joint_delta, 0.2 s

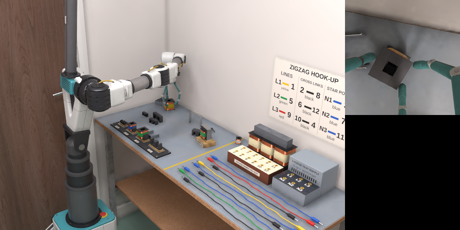R joints 96 -9 -95 35 -88 83 -29, 688 169 847, 8 4 -100, -29 -95 -6, 68, tips 0 -63 200, 25 14 200, -25 14 200. Torso joints 270. Base. Camera -622 -1761 1837, 51 75 -42, 82 -57 0

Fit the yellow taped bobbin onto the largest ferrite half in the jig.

R500500500500500500500494t500507500i496498500m504498500
